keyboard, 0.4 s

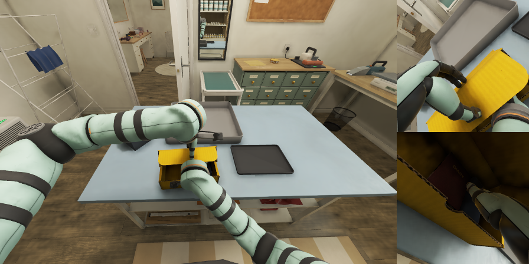R 24 531 276, 17 98 -11, 15 9 99, 27, tips 46 87 62, 20 122 79, 1 131 83. L -20 367 301, 2 99 -16, 11 -16 -98, 51, tips 12 -8 104, 18 -71 105, 3 -71 105. Base. Head -5 34. Camera 554, 1 68 74, 100 -1 0

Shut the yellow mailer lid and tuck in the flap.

R> a12 s1 x16 index 2 0 1 middle 0 -1 1 L> x1
